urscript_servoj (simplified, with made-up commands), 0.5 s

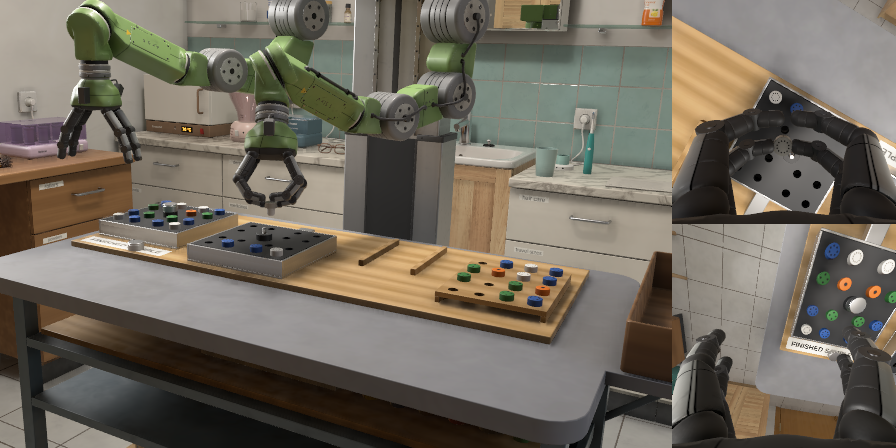R joints 18 21 66 26 119 149 -4, 581 -365 171, 0 0 -100, -26 97 0, 126, tips 18 -74 147, 18 74 147, -18 74 147, -18 -74 147. L joints -23 5 59 50 118 125 -88, 602 59 119, 33 19 -93, 48 -88 -1, 5, tips 18 13 128, 18 -8 127, -18 -17 130, -18 16 130. Torso joints 699. Base. Camera 1613 719 390, -86 -45 -24, -47 88 3
right: servoj([0.3226, 0.3736, 1.1540, 0.4480, 2.0754, 2.6007, -0.0780])
right: rq_move(0)
right: set_thumb([0.018, -0.074, 0.147])
right: set_index([0.018, 0.074, 0.147])
right: set_middle([-0.018, 0.074, 0.147])
right: set_ring([-0.018, -0.074, 0.147])
left: servoj([-0.3990, 0.0920, 1.0349, 0.8763, 2.0670, 2.1800, -1.5319])
left: rq_move(245)
left: set_thumb([0.018, 0.013, 0.128])
left: set_index([0.018, -0.008, 0.127])
left: set_middle([-0.018, -0.017, 0.130])
left: set_ring([-0.018, 0.016, 0.130])
set_torso([0.699])
set_base([0.000, 0.000, 0.0000])

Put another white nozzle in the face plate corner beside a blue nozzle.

right: servoj([0.3223, 0.3726, 1.1565, 0.4467, 2.0744, 2.6027, -0.0791])
left: servoj([-0.5199, 0.4603, 0.7128, 0.6785, 2.1901, 1.9600, -1.3352])
left: set_thumb([0.018, 0.014, 0.128])
left: set_index([0.018, -0.007, 0.126])
left: set_middle([-0.018, -0.009, 0.127])
left: set_ring([-0.018, 0.008, 0.126])
set_base([0.000, 0.000, 0.0001])
